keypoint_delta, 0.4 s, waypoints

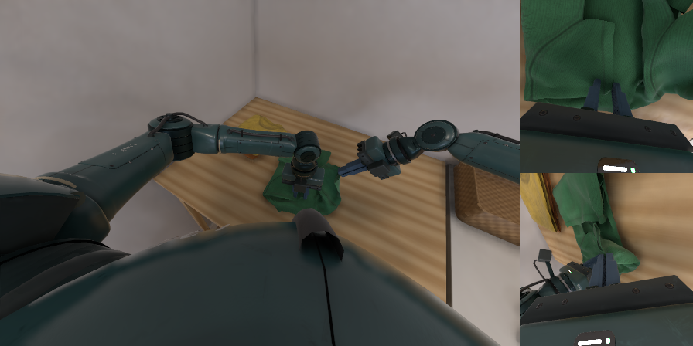R 251 409 318, -56 81 19, 76 59 -27, 3. L 134 497 291, 12 99 -4, 94 -12 -32, 21. Base. Head 14 53. Camera 1276, 0 79 61, 100 0 0

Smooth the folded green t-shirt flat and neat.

R500500500497498501504503499 L494502503498500500510500496 B500500500
